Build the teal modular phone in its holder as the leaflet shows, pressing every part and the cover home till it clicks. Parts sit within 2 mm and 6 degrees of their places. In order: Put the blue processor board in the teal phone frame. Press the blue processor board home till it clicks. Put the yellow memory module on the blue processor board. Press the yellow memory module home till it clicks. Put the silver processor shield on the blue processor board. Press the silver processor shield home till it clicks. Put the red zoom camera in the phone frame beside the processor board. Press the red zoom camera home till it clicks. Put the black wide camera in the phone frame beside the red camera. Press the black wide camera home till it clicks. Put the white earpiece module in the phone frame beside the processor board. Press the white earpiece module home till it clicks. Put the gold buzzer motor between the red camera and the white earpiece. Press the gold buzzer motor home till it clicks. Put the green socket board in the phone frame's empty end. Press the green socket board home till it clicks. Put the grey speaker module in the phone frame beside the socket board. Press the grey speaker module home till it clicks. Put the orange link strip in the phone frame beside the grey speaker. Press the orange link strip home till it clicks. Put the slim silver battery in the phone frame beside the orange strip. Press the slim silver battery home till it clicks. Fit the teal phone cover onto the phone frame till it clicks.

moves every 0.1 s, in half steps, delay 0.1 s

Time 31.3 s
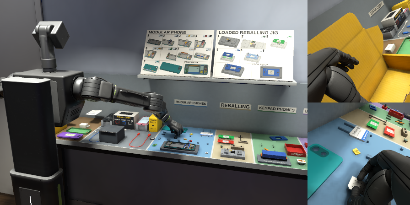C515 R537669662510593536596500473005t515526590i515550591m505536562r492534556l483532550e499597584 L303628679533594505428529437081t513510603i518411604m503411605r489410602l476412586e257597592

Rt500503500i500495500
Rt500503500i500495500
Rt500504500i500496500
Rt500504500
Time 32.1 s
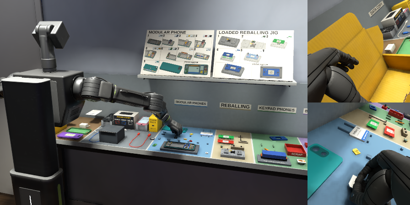C515 R537669662510593536596500473000t515533591i516543592m505536562r492534556l483532550e499597584 L303628679533594505428529437081t513510603i518411604m503411605r489410602l476412586e257597592

Rt500502498i501496498m500500499r500500499l500501499
Rm500500497r500500497l500500498
Rt500503498i501495497
R499490498t500502499i500498498
R499476496t500495501i499506500m500500501r500500501e507484496
R496462487t500489501i498515500m500500502l500500501e514476485
R492456469t500486501i498517501
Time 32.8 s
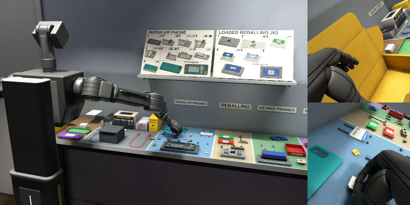C515 R537669662510593536596500473000t514533590i516542591m505536559r492534553l482532548e500597584 L303628679533594505428529437081t513510603i518411604m503411605r489410602l476412586e257597592

R488456458i498513500m500500502r500500502
R486462452l500500501
R488474462
R493486479
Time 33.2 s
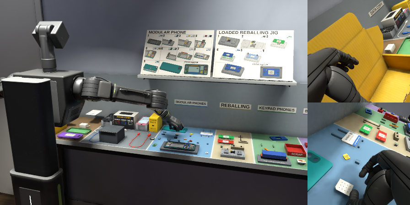C515 R535660656510593536596500473016t514519591i514560591m505536562r492534555l482532549e503592576 L303628679533594505428529437081t513510603i518411604m503411605r489410602l476412586e257597592

hold
hold
hold
hold
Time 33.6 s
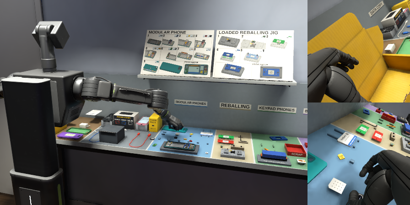C515 R534659653510593536596500473017t514519591i514560591m505536562r492534556l482532550e504591574 L303629680533594505428529437081t513510603i518411604m503411605r489410602l476412586e257597592

R504508513
R510520530
R516536541
R516546543
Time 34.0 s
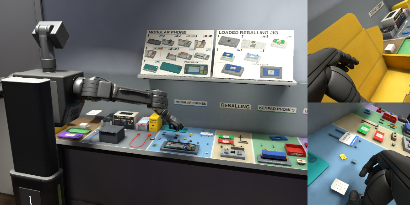C515 R535660656510593536596500473017t514519591i514560591m505536562r492534556l482532550e503592576 L303628679533594505428529437081t513510603i518411604m503411605r489410602l476412586e257597592

R511546528
R504538513
R501522502
R499510498
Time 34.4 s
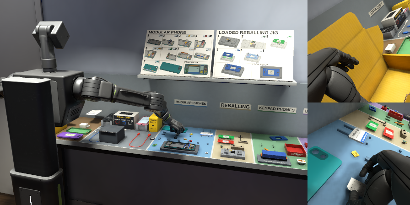C515 R537668662510593536596500473017t514519591i514560591m505536562r492534556l482532550e500597584 L303629680533594505428529437081t513510603i518411604m503411605r489410602l476412586e257597592

hold
hold
hold
Rt500506499i500495500
R501498497
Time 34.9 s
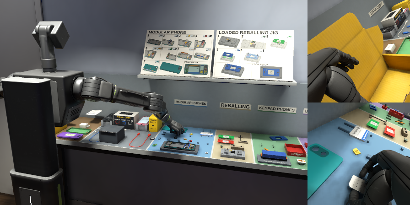C515 R537670662510593536596500473017t514519591i514560591m505536562r492534556l482532550e499598584 L303629679533594505428529437081t513510603i518411604m503411605r489410602l476412586e257597592

hold
Rt500502500i500495500
Rt500499500i500497500
Ri501498499m500500499r500500499
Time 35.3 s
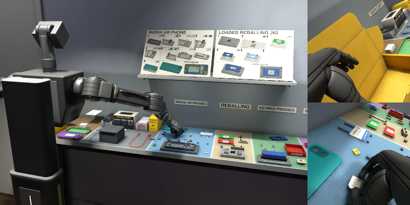C515 R537670662510593536596500473010t514524590i514556592m505536562r492534556l482532550e499597584 L303628679533594505428529437081t513510603i518411604m503411605r489410602l476412586e257597592

Rt500502498i501496497m500500498r500500497l500501498
Rt500504498i501496498m500500497l501500498
Rt500505498i500494498m500500497
Rt501506498i501494498m500500497r499500498l501500498
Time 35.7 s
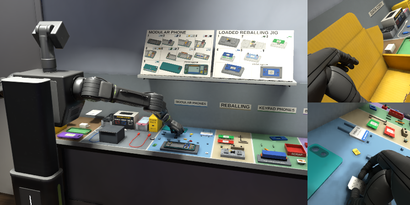C515 R537670662510593536596500473010t514523590i515554591m505536561r492534554l482533549e499597584 L303629679533594505428529437081t513510603i518411604m503411605r489410602l476412586e257597592

Ri501493498m500500497r499500498
Rr500500498l500500498
Rt500506498m500500497r500500498l500500498
hold
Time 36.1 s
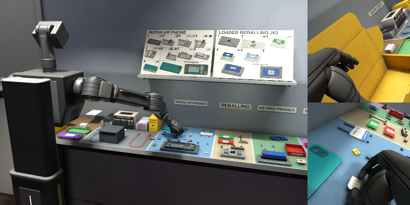C515 R537669662510593536596500473010t515523591i515554592m505537557r492534551l483533547e499597584 L303628679533594505428529437081t513510603i518411604m503411605r489410602l476412586e257597592

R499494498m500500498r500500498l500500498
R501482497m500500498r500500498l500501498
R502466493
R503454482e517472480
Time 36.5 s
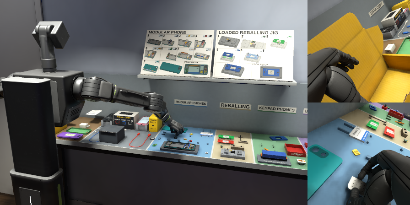C515 R537669662510593536596500473010t515523591i515554592m505537555r492534549l482533544e500597584 L303629679533594505428529437081t513510603i518411604m503411605r489410602l476412586e257597592

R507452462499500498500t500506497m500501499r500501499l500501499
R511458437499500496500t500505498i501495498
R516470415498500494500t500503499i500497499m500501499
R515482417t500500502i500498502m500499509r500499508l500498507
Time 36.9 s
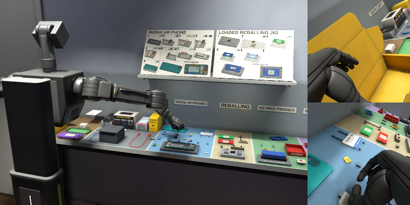C515 R538661656511593536596499473002t515529588i516548589m505537553r492534548l482534543e503592577 L303629680533594505428529437081t513510603i518411604m503411605r489410602l476412586e257597592

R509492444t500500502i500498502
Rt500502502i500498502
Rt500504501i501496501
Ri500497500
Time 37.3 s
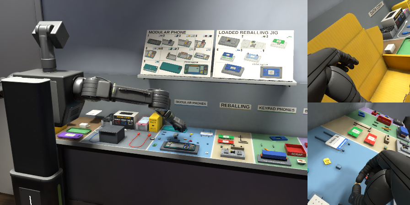C515 R540659645513593535596497473000t515530590i516545591m506536561r492533555l482532550e506589567 L303628679533594505428529437081t513510603i518411604m503411605r489410602l476412586e257597592

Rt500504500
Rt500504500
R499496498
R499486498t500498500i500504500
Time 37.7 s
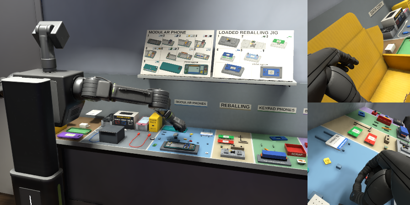C515 R540659646513593535596497473000t515534591i516544592m506536562r492533556l482532550e506589567 L303628679533594505428529437081t513510603i518411604m503411605r489410602l476412586e257597592

R499474498t500491501i499510500
R499464498t499487499i498513499
R499464498
R499476498
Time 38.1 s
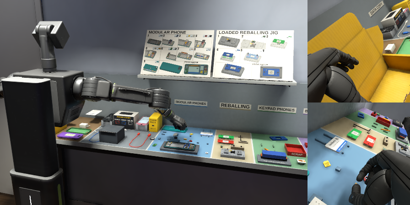C515 R540655646513593535596497473004t515528591i515552592m506536562r492533556l482532550e506588566 L303628679533594505428529437081t513510603i518411604m503411605r489410602l476412586e257597592

Ri500502500
hold
hold
B500499500
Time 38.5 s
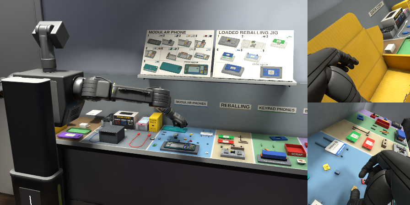C515 R540652646513593535596497473013t514521590i514557591m506536562r492533556l482532550e506587565 L303628679533594505428529437081t513510603i518411604m503411605r489410602l476412586e257597592

B499493500
B498483500
B496471501
B495461501
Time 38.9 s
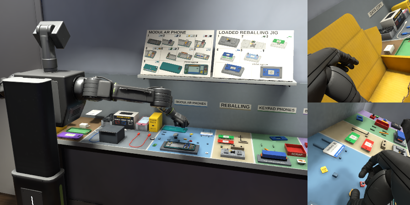C515 R543651644513593535596496473013t514521590i514557591m506536562r492533556l482532550e509587564 L306629678534594505428529437081t513510603i518411604m503411605r489410602l476412586e260597591

B494452501
B493445501
B492440501
B492437501
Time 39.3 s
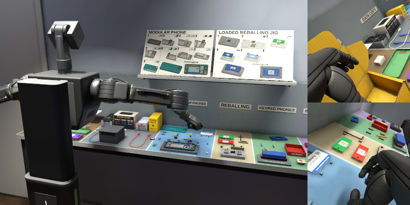C515 R564652635513593535596497473013t514521590i514557591m506536562r492533556l482532550e527587556 L327628668533594505428529437081t513510603i518411604m503411605r489410602l476412586e278597582

B492435501
B492435501
B492437501
B492440502
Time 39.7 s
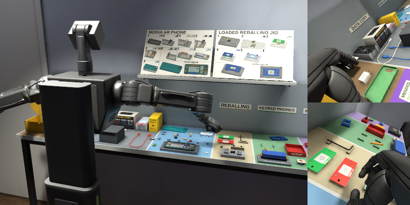C515 R590652624513593535596497473013t514521590i514557591m506536562r492533556l482532550e553587545 L352628657533594505428529437081t513510603i518411604m503411605r489410602l476412586e303597570

B493446502
B494454501
B495463500
B497472500
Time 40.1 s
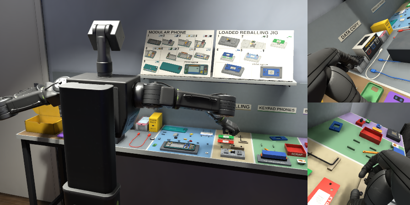C515 R610653615512593535596497474013t514521590i514557591m506536562r492533556l482532550e575587536 L373628647533594505428529436081t513510603i518411604m503411605r489410602l476412586e325597560

B498483500
hold
hold
R492496501 B500500500
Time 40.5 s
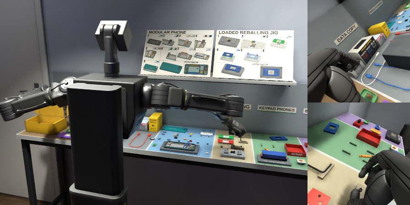C515 R616652613512593535596497474013t514521590i514557591m506536562r492533556l482532550e582587533 L379628645533594505428529436081t513510603i518411604m503411605r489410602l476412586e333597557

R485498511499492498500
R474502523499484498500
R457502537499476496500
R441500551499470496500
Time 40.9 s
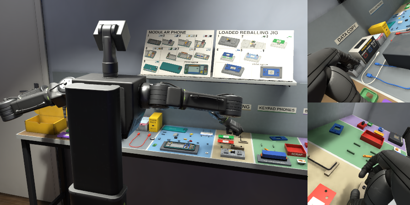C515 R612652616511593535598496479013t514521590i514557591m506536562r492533556l482532550e582587534 L378628645533594505428529436081t513510603i518411604m503411605r489410602l476412586e333597557

R427498561498464494500
R419498568498460494500
R416500571500456494500
R416502571501456497500e489506544
